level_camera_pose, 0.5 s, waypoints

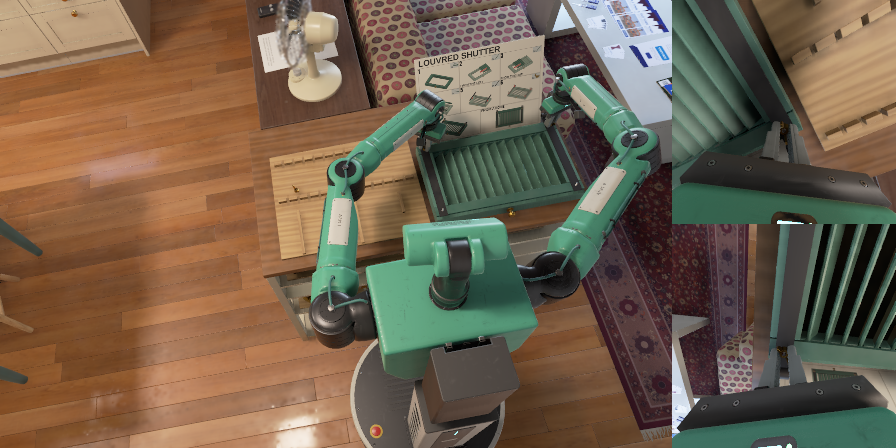R 578 1434 1096, -4 100 1, -89 -3 -46, 12. L 158 1435 1027, -1 100 1, -88 -1 48, 12. Base. Camera 1504, -9 88 46, 100 10 0
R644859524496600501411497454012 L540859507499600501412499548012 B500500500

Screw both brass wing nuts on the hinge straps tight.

R644857524496600501423497437039 L539857507498600501404498529039
